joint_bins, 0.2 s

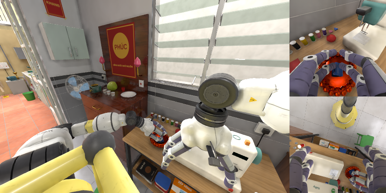R joints 112 3 -88 102 -68 88 155, 449 129 1071, 0 0 -100, -56 83 0, 202, tips 30 -117 235, 29 116 235, -29 116 235, -29 -116 235. L joints -6 65 -1 126 -118 47 -86, 677 464 846, 68 -39 -62, -49 -87 0, 8, tips 29 18 234, 29 -16 235, -29 -17 235, -29 17 235. Torso joints 600. Camera 130 70 1500, 60 69 -41, 76 -65 0

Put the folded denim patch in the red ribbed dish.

128 128 128 128 128 128 128 255 128 128 128 128 128 128 128 128 128 128 128 128 128 128 128 128 128 128 128 0 128 125 128 128 132 128 128 132 128 128 124 128 128
